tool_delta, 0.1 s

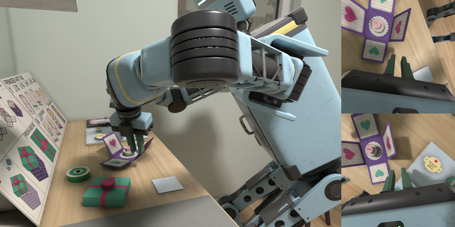R -189 269 874, -11 95 -30, -95 0 33, 18. L -99 269 661, 10 95 31, 94 1 -33, 17. Base. Camera 337, 0 23 97, 100 -1 0

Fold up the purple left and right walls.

R473460504501493500510 L472463504500493500514
